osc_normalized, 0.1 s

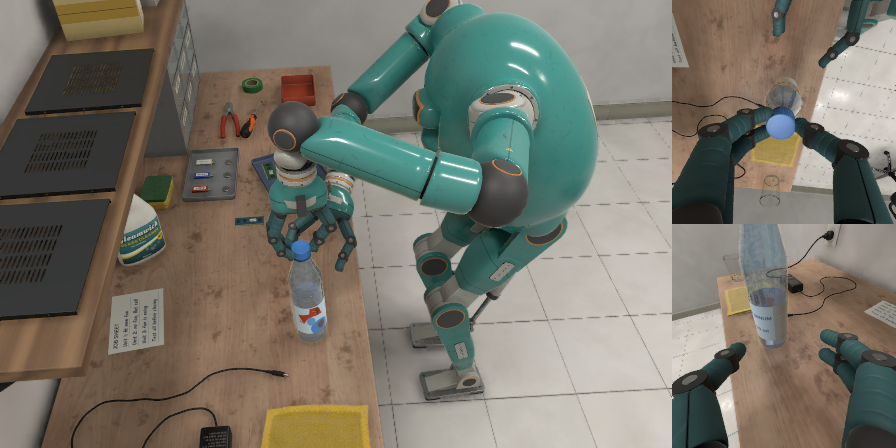R 436 347 116, 37 83 -43, 91 -40 0, 82, tips 0 -52 146, 12 47 147, -12 47 147. L 457 446 250, 0 1 -100, -100 -9 0, 22, tips 0 18 145, 12 -20 146, -12 -21 146. Camera 446 1161 965, -5 -73 -68, -100 8 -2

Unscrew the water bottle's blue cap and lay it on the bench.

[0.019, 0.047, -0.021, 0.000, 0.000, 0.000, -0.18, 0.000, 0.000, 0.000, 0.000, 0.000, 0.000, 0.000, 0.000, 0.000, -0.009, -0.084, -0.014, 0.000, 0.000, 0.000, 0.89, 0.000, 0.000, 0.000, 0.000, 0.000, 0.000, 0.000, 0.000, 0.000]
